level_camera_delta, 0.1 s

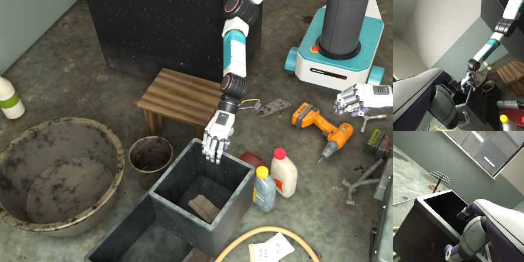R -8 1170 861, -13 94 -31, -41 -33 -85, 65, tips 15 7 122, 21 87 123, 4 87 123, -12 88 120, -28 88 105. L 358 998 876, -52 85 7, 84 53 -11, 50, tips 15 -15 122, 21 -80 123, 4 -80 123, -13 -80 120, -28 -82 106. Camera 1583, -6 77 63, 100 7 0

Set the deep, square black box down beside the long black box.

R496450495502500499500t500500500i500500500m500499500r500500500l500500500 L500500500500500500499t500500500r500500500l500500500
